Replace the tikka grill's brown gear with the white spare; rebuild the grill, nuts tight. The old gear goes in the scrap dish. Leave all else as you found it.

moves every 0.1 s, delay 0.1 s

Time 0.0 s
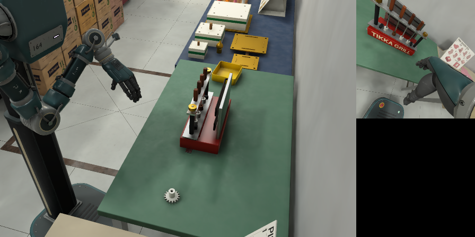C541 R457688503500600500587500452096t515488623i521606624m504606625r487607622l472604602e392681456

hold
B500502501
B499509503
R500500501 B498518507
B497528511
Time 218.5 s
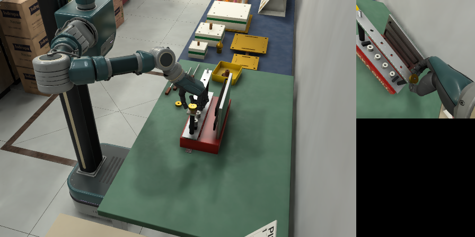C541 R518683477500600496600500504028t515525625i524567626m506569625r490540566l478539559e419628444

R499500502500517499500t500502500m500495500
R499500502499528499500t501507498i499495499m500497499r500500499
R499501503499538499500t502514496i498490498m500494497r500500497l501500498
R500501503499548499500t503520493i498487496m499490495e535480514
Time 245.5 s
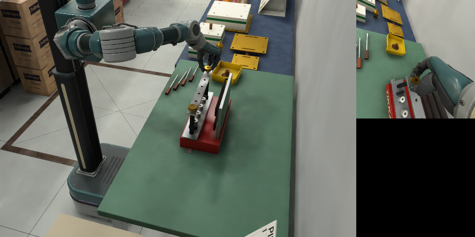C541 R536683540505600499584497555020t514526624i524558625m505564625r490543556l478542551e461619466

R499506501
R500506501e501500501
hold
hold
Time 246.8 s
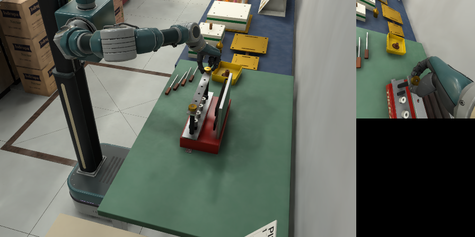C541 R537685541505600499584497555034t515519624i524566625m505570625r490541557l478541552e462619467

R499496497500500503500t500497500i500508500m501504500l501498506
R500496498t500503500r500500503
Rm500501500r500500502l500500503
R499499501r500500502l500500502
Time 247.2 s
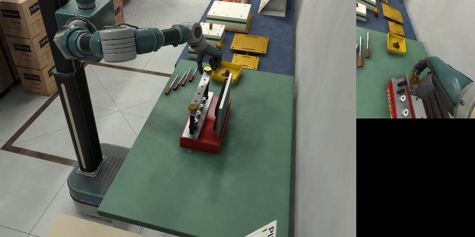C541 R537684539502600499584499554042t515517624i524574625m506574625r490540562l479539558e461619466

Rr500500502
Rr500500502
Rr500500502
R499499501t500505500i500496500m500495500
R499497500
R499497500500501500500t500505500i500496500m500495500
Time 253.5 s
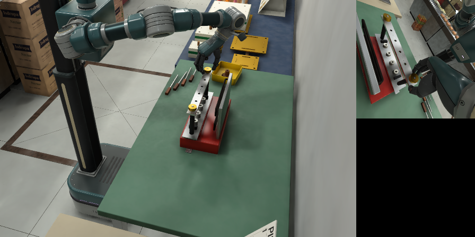C541 R537685539500600501417501444038t515520624i524573625m506573626r490540566l478539559e488622515

R500499502499442499500e494490483
R500498501499443499500e488474485
R499498501499443500500
R498500501500443500500
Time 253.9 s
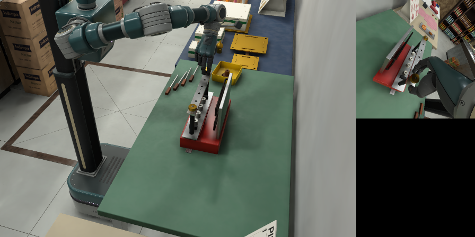C541 R537684539500600500486500401038t515520624i524573625m506573626r490540566l478539559e483615507

R499500501500443500500
R499499501500443500500
R498499501500442500500
R498499501500442500500
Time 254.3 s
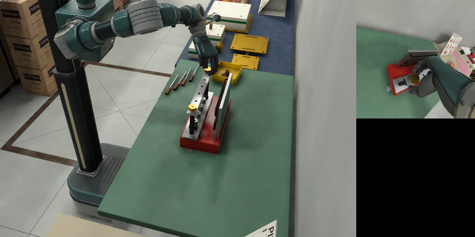C541 R537684540500600500556500417038t515520624i524573625m506573626r490540566l478539559e478611495

R498500501500443500500
R499500501500444500500
R499500500500446500500
R500500500500451499500
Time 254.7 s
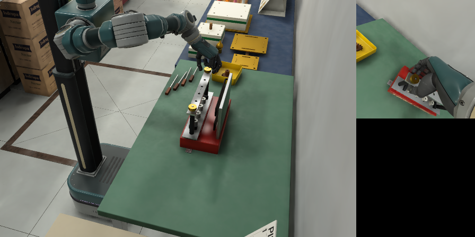C541 R536684540500600499600499495038t515520624i524573625m506573626r490540566l478539559e465616472

R500501500500457500500
R501501500500463500500
R501500500501476500500
hold
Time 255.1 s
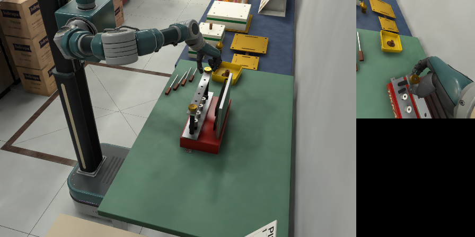C541 R536684539502600498588499548038t515520624i524573625m506573626r490540566l478539559e462622466

R499500501
hold
hold
hold
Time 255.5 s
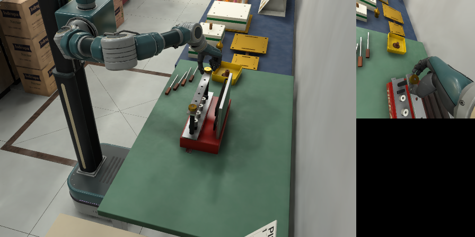C541 R537684539502600499584499555038t515520624i524573625m506573626r490540566l478539559e462624465

R498499501t500505500i500496500m500494500
R498497500499501500500
R498497500499502500500t500505500i500496500m500494500
R499499501500504500500t500504500i500496500m500494500
R499500502500509500500t500504500i500496500m500499499e500491504
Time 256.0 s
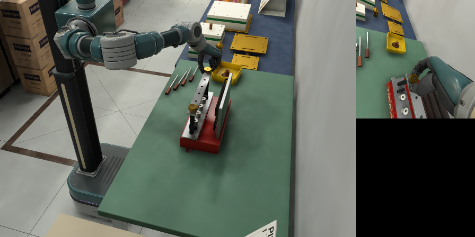C541 R536684539502600499585499553028t515525624i524568625m506568626r490540566l478539559e461623465

R499500502500517500500t500504500i500496500
R499499502500528500500t500501500i500501500m500497499
R499499502500539500500t501507498i499498499m500493498r500500499l501500499
R500499501500548500500t502513496i499494498m500490497r500500497l501500497
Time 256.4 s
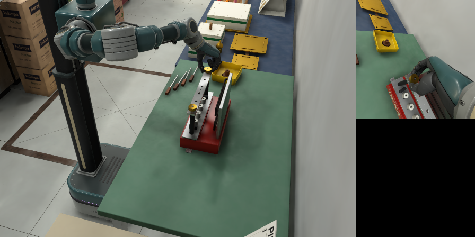C541 R536684539501600499597499525025t514527625i524567625m506567626r490540566l478539559e462618468

R500499502500554499500t502515496i499492498m499490497
R500499502499557499500t502517495i499492498m499490496r500500497l501500497
R500499501500559500500t502519494i499491498m499489496r500500497l501500498e527489549
R500499501500559500500l500500498
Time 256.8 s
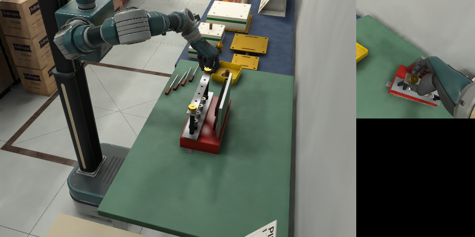C541 R536684539501600499581499441022t515528624i524565625m506565625r490540562l479539555e473611487

R499499501500559500500r500500497l500500498
R499499501500560500500i498493498m500491497l500500498
R500499501500560500500r500501497l500501498
R499499501500559501500
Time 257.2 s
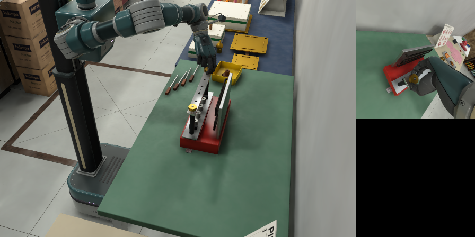C541 R537684539501600500520499402022t515528624i524565625m506565625r490540559l479539553e480613500

R499499501501559500500
R499500500501559500500m500490496r500501499l500501499
R498500500500559500500e508514521
R498500500500559500500e505507519
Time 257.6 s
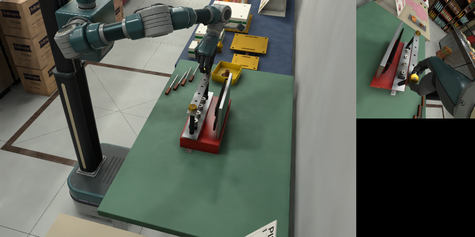C541 R537684539500600500431500428022t515528624i523565625m506565625r490541557l478541552e488622513

R498499500500559499500i499492498r499501499l500501499e503507508
R498499500501559499500e503517487
R498500500501559499500e501521470
R498500499501559499500
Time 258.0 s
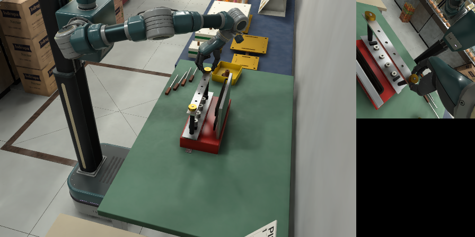C541 R537684539501600501400501494022t515528624i524565625m506565625r490542556l478542551e488625513

R497500499500559499500
R498500500500559499500
R498500500501559499500
R498499501501559499500
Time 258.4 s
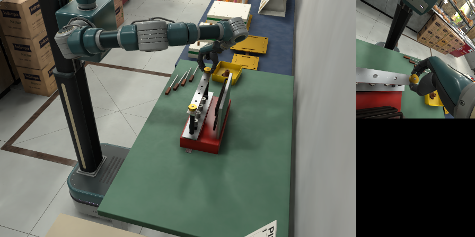C541 R536684539502600500438502578022t514528624i524565625m506565625r490542556l478542551e481625490

R498499501501559499500
R499499502501559499500
R499499502501559499500
R499499503500559499500
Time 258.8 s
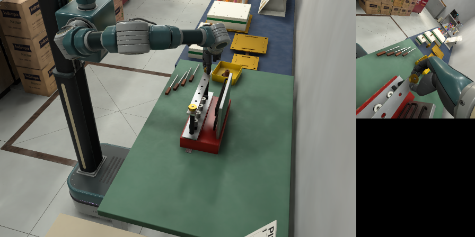C541 R536684539501600500507500600022t514528624i524565625m506565625r490542556l478542551e470619477

R498500504500556499500
R498499503500538498500
hold
hold
